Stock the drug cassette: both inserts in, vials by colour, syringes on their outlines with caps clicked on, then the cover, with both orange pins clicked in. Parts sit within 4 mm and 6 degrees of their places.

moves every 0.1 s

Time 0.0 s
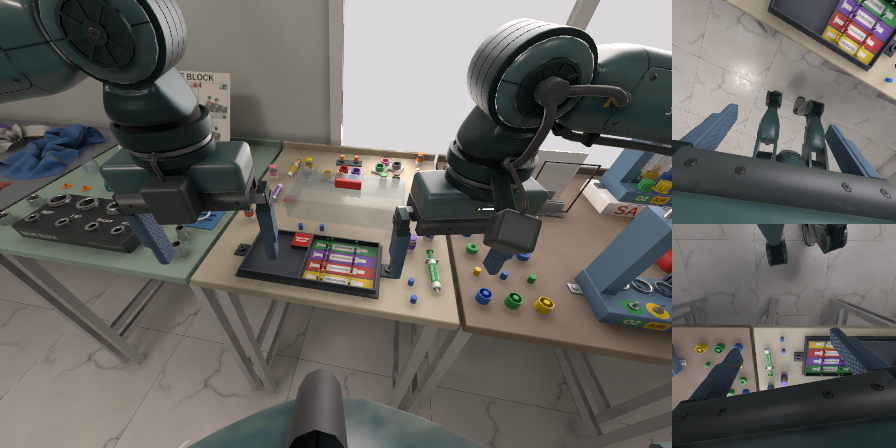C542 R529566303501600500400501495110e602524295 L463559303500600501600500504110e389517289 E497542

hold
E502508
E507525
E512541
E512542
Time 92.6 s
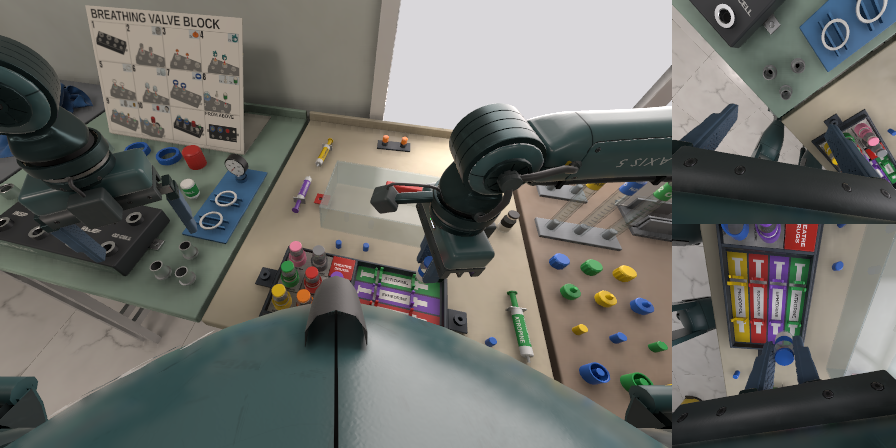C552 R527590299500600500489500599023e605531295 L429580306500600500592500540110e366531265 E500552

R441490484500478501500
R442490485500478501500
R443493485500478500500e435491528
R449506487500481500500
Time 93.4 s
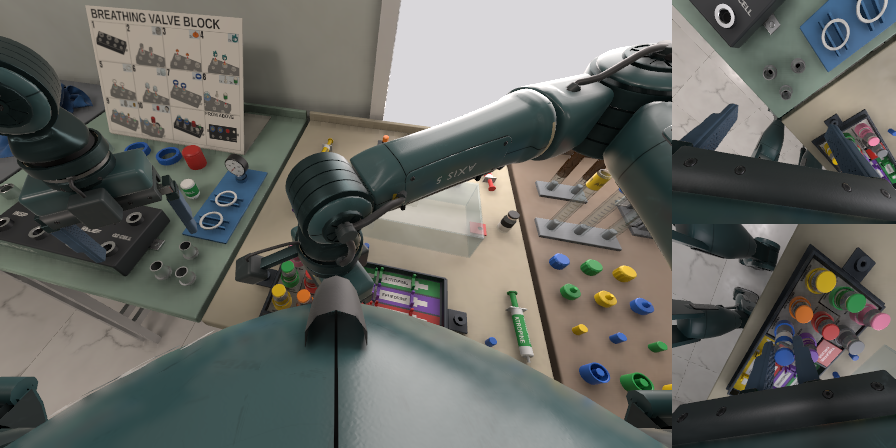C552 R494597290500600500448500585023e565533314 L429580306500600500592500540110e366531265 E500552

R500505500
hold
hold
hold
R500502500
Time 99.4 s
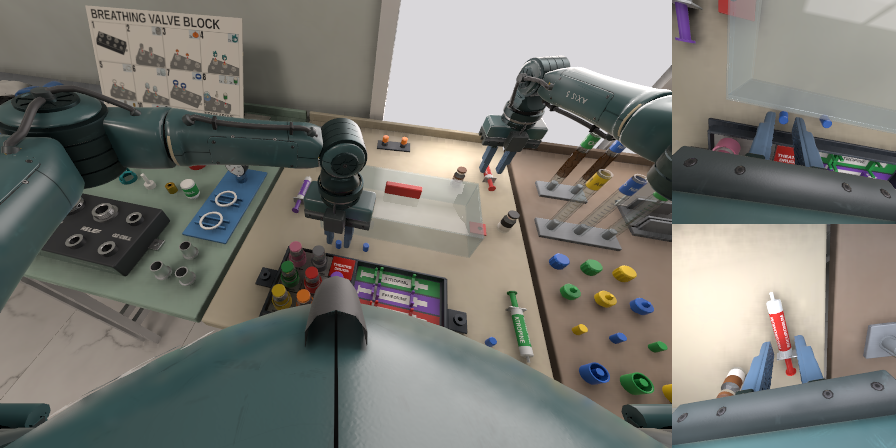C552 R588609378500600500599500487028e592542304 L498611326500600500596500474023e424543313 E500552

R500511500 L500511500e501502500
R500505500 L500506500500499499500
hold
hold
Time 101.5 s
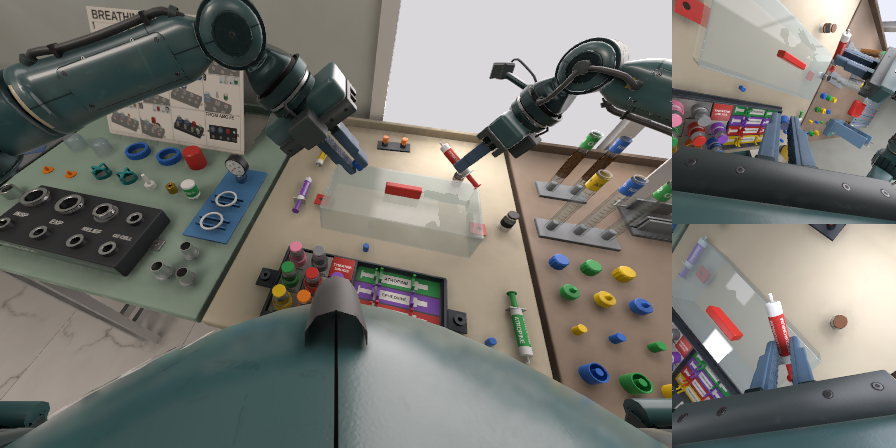C552 R553585351457588518565517574015e618538279 L506563330566575499575434498011e400539305 E500552

R445489456517459515500 L515496502499498493500
R448489457516460515500 L512507501
R452489461514464513500 L505505500
R461488473509475510500 L500502500500500500500
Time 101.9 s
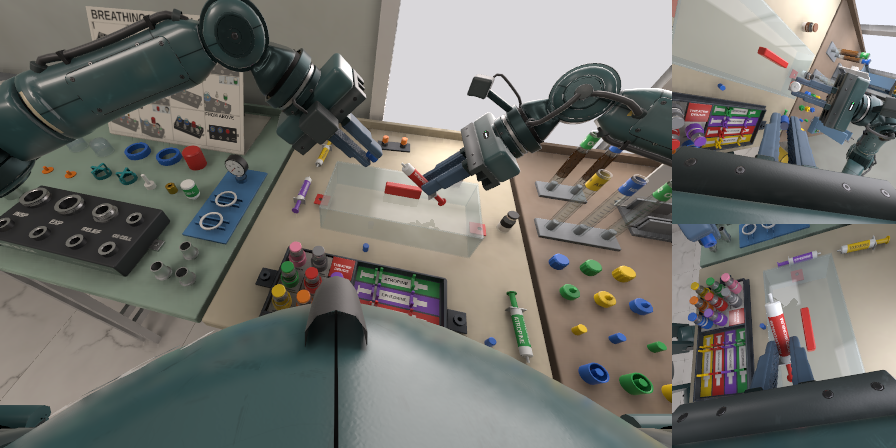C552 R531580334433574505512504599015e620542276 L511562330571571500571429500011e402541306 E500552

R472486486504487505500
R485490496501495502500
hold
hold
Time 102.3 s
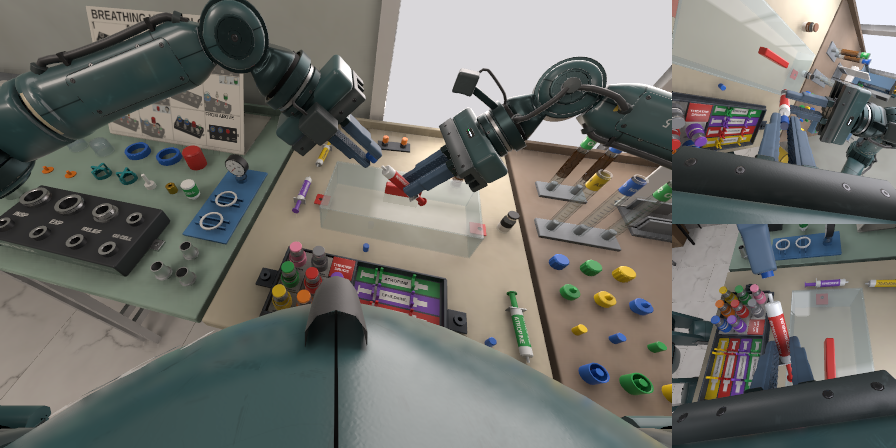C552 R524576330429571500499500600015e618543279 L511562330571571500571429500011e402541306 E500552

hold
L504503499
L507506499
L508507499
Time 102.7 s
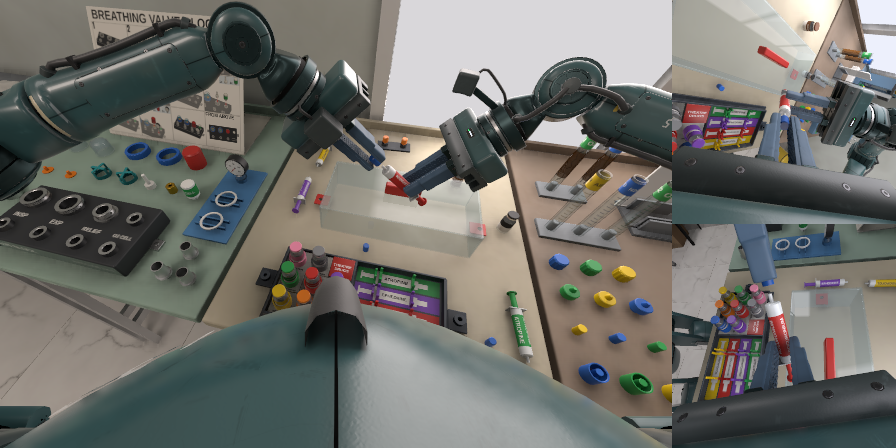C552 R524576330429571500500500600015e618543279 L512563330571571500571429500011e403542306 E500552

L507506499
L506505499
L505505500
L504503500
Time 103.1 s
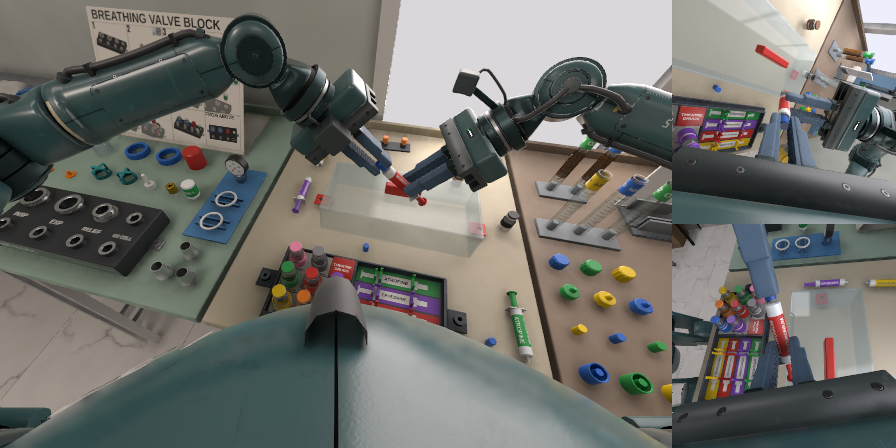C552 R524576330429571500500500600015e618543279 L515566329571571500571429500011e405543307 E500552

hold
L500500500
hold
L500501500
L503503500
L506506500
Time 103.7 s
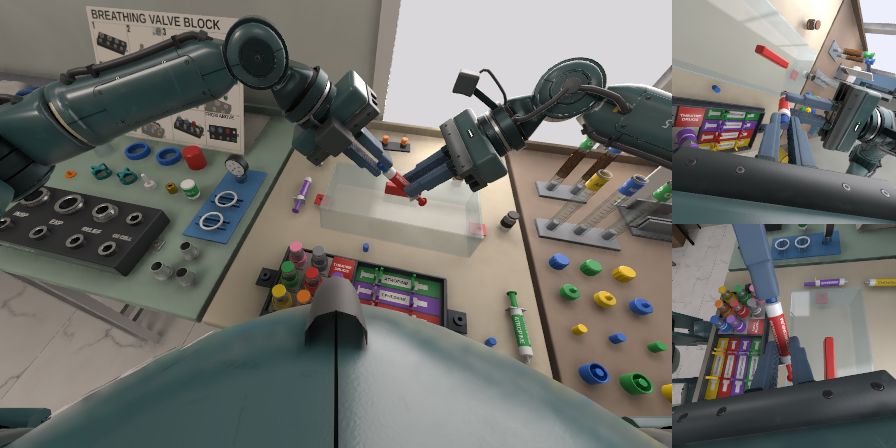C552 R524576330430571500500500600015e618543279 L515566329571571500571429500011e405543307 E500552

L509508500
L511510499
L511511499
L512512498
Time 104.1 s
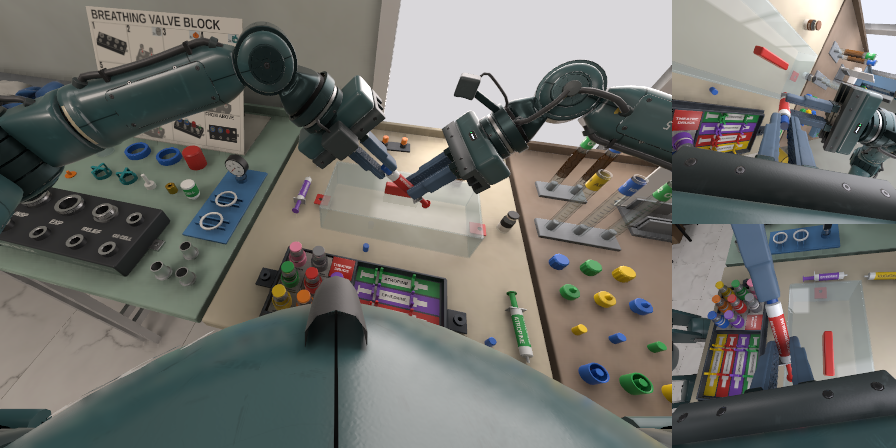C552 R526578330431573500501501600016e618543279 L517568330571571500571429500011e407544308 E500552

hold
L508509498
L507509498
hold
L507508498
L503504498
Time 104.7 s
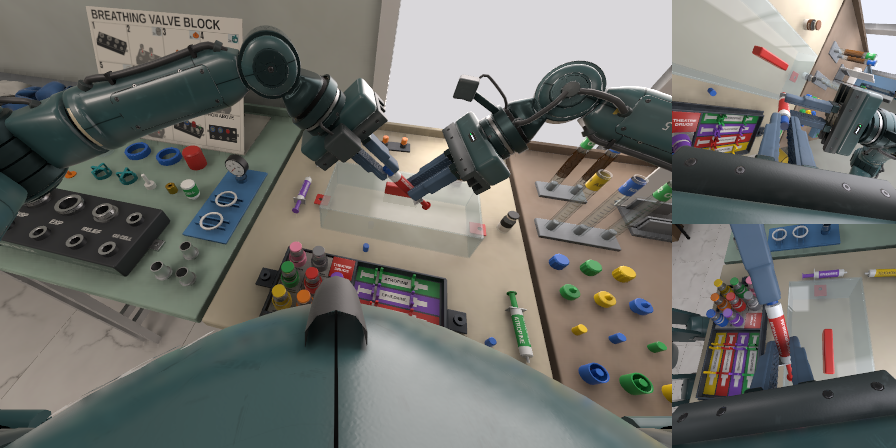C552 R526578330432573500501501600015e618543279 L518568330571571500571429500011e407544308 E500552

L498499498
L495496498
L493495498
L495496499
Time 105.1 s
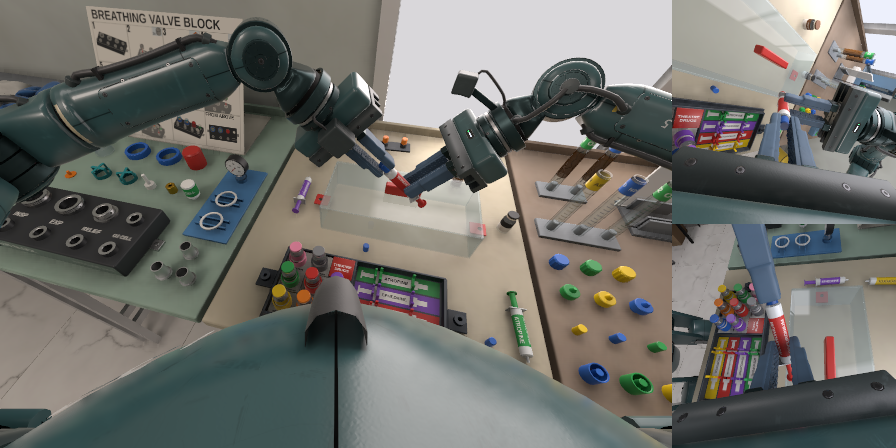C552 R524576330430571499500500600015e617543279 L516566329571570500570429500011e406544307 E500552

hold
hold
hold
L499500500500500500511
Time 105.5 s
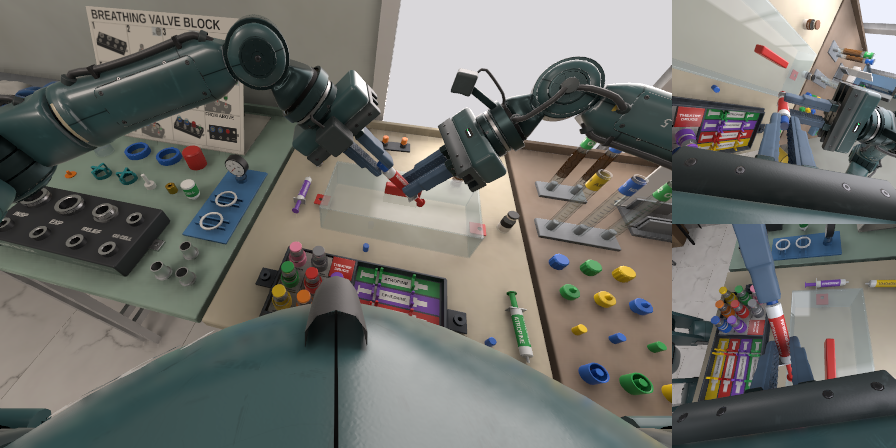C552 R523576330430571500499500600015e617543280 L515566329571571500571429500012e405543307 E500552

hold
L499499500
hold
hold
hold
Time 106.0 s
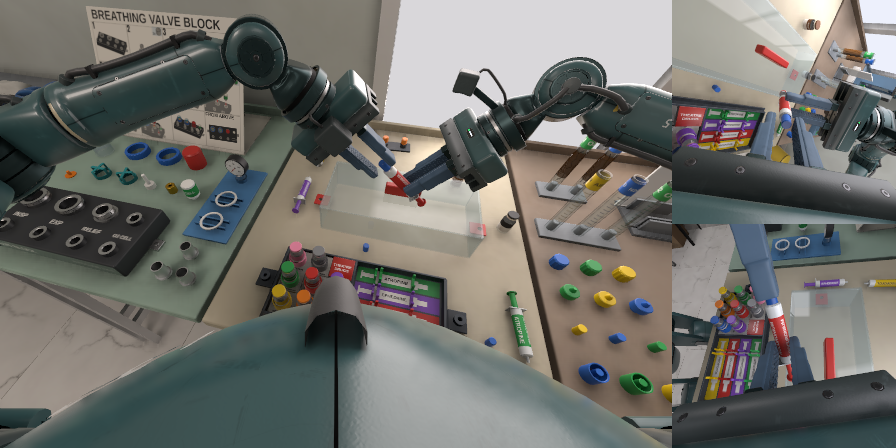C552 R524576330429571500500500600015e618543279 L515566329571571500571429500022e405543307 E500552

L492494499
L481490498500499502500
L465497493499498507500e476488488
R500500499501499500500 L452507487498497512500e470486483
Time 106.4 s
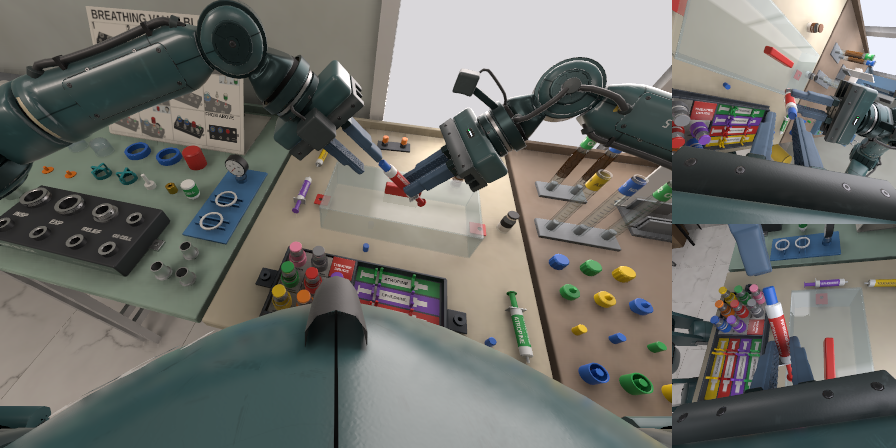C552 R524576330429571500500500600015e618543279 L507564328568574501574432501022e400541304 E500552

R499502496503494499500e499497502 L443513483498496516500
R497504492506486499500 L440514482498495517500
R496508486510476499500 L438514482497495518500
R496512480513467498500 L438514482497496518500
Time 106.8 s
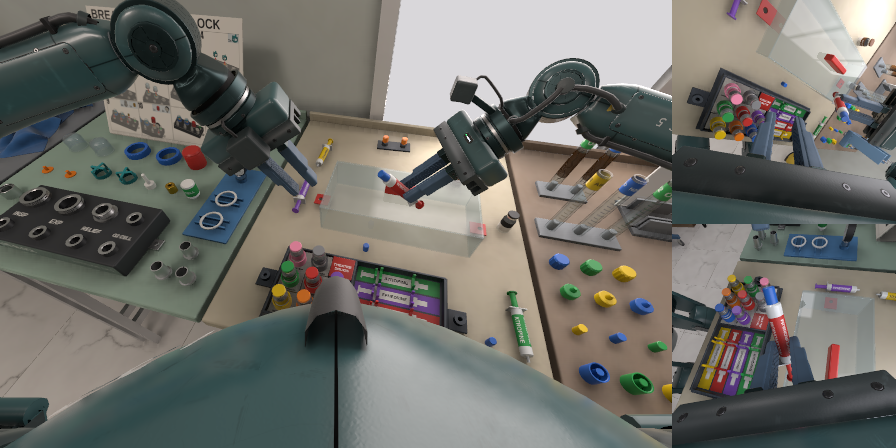C552 R523577327431572492480491598015e617543281 L482569321549587503587451509022e386536294 E500552

R495514476516460497500 L437514481497496518500
R495514475517457497500 L437514481498495517500
R496515475518456497500 L437513481498495518500e475494467
R497516476518456498500 L437513481497495518500e477495466
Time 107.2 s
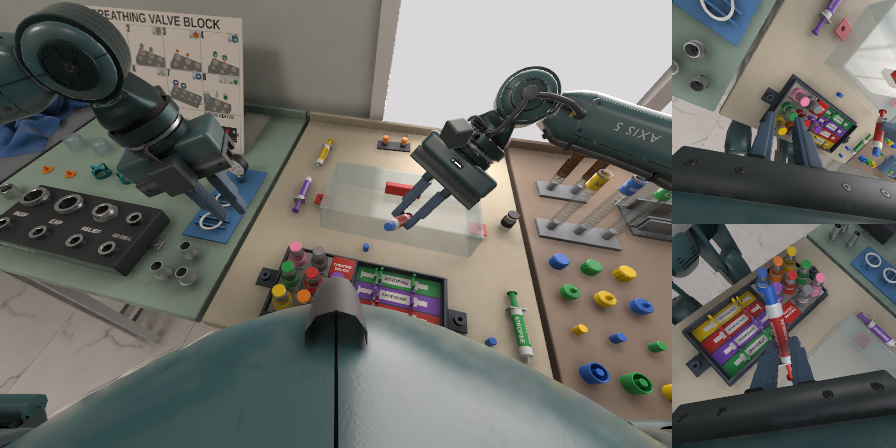C552 R521584316445579473429472565015e612546287 L456575314526597503595474516022e374534281 E500552

R497516476518456498500 L439512482497496517500e480497466
R496515477517456497500 L444511483497496516500
R497514478518456497500e484499516 L456509487498497513500
R497515479518456498500e484498515 L470506491499498509500
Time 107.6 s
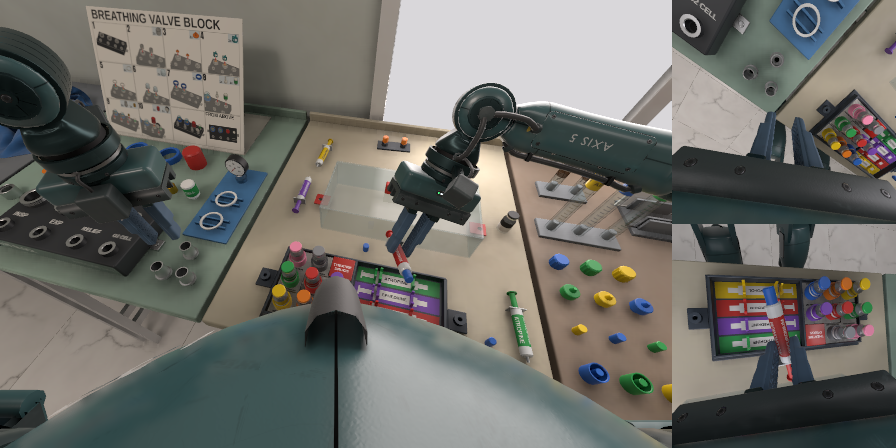C552 R520590307469589466406467500015e605547293 L433580307504600501597496522022e367534268 E500552

R497515480518457498500 L485503496
R497515481518457497500
R496514482518457498500
R495514482517457498500
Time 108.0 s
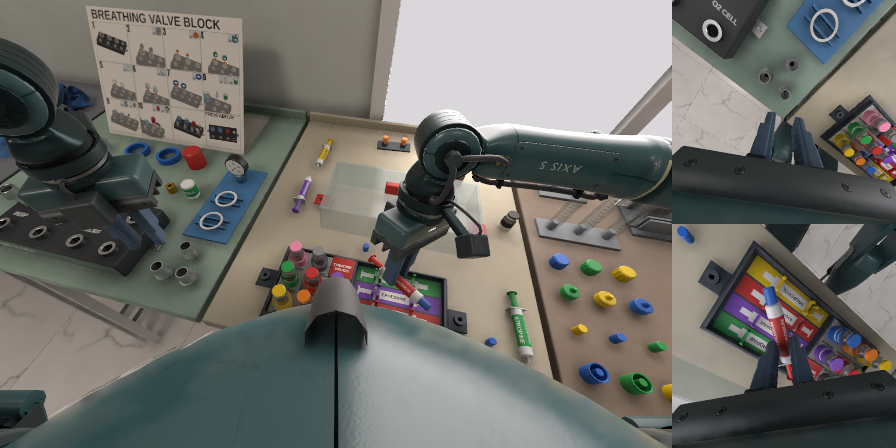C552 R519597299490597478426478437015e598547299 L429580306501600501597499523022e366534265 E500552

R496513483516460498500
R496511485514465498500
R496508489511473499500
R497505493507482499500
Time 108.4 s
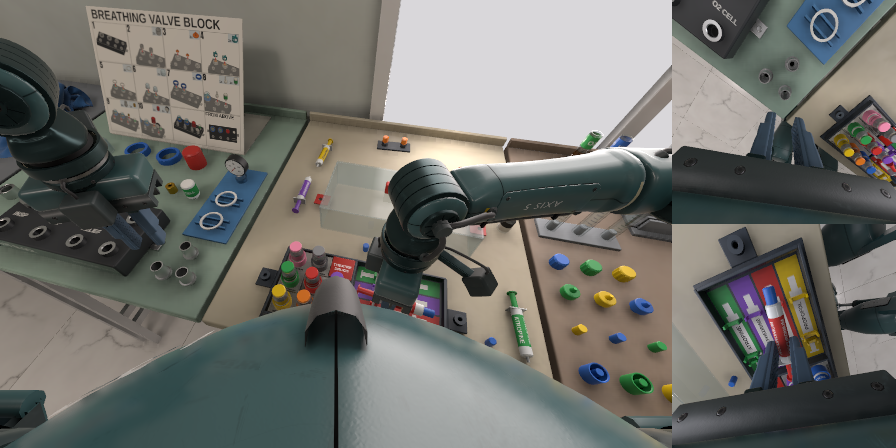C552 R517602293500600496467497406015e592548303 L429580306501600500597499523022e366534265 E500552

R499502497503492500500
R500500499501498500500
hold
hold
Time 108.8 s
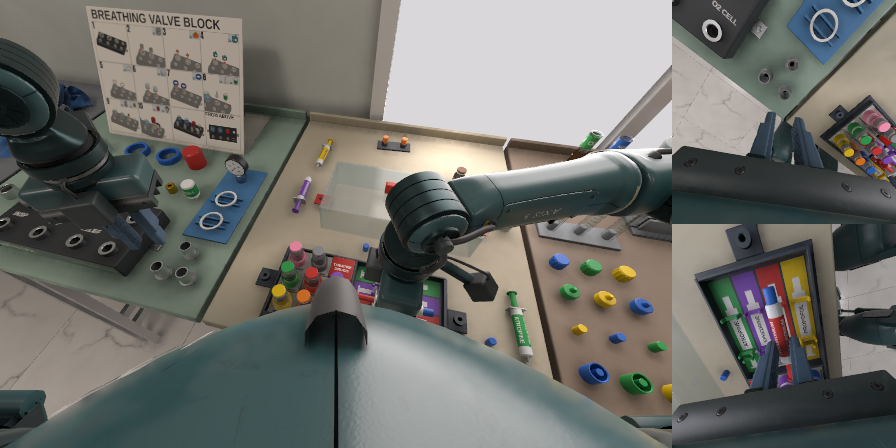C552 R517602292500600500474500403015e591548304 L429580306501600500597499523022e366534265 E500552

R500501500
R500502500500499501500
R500504500
R500505499
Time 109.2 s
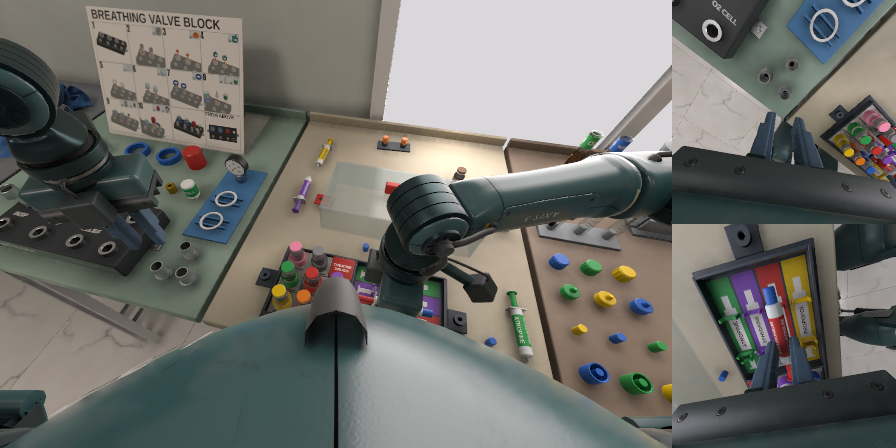C552 R517603292500600500475499403015e591549303 L429580306501600501597499523022e366534265 E500552

R500506499500500501500
R500505500
R501505500
R500505500
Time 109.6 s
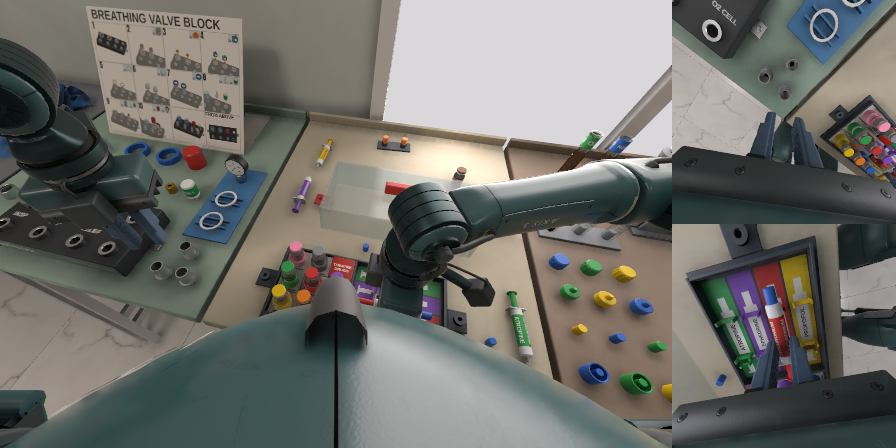C552 R517606292499600500475499403015e592550303 L429580306501600501597499523022e366534265 E500552

R500505500
R500505500
R500505500
R500505499
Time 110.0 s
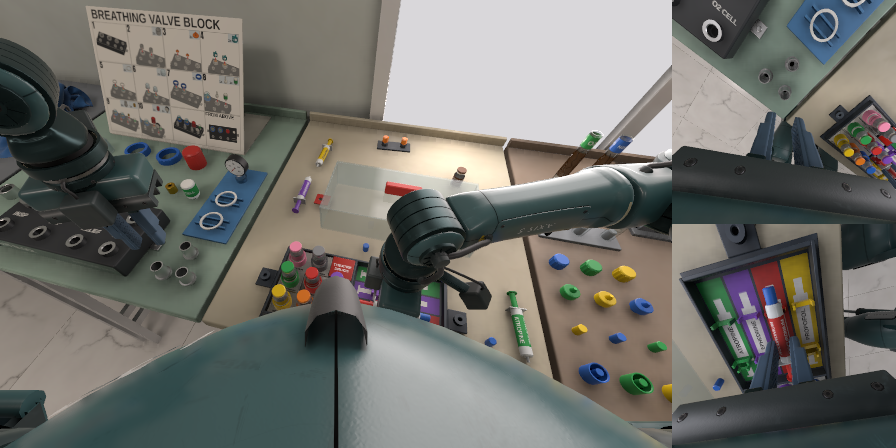C552 R517608292499600500475499403015e592551302 L429580306501600501597499523022e366534265 E500552

R500504499
hold
R499501499500500500500 L500500499
hold
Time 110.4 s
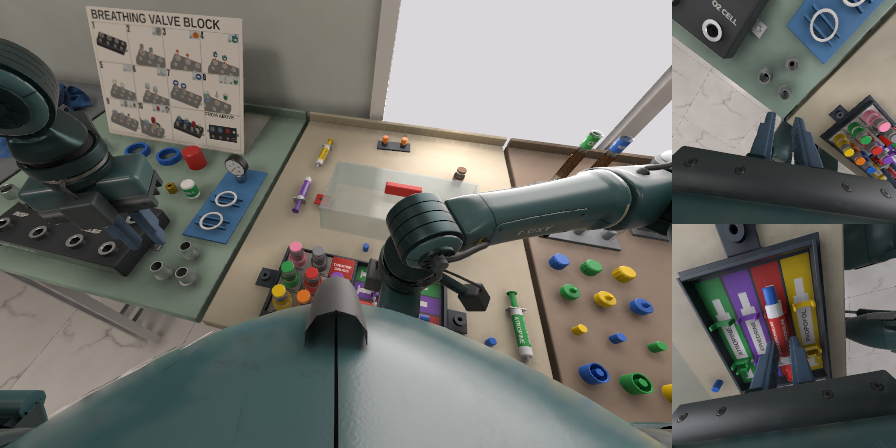C552 R517609292499600500476500403015e592552302 L429580306501600501597499523022e366534265 E500552

hold
R500500500500500500500
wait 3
R500500500500500500510
R500500500500500500507
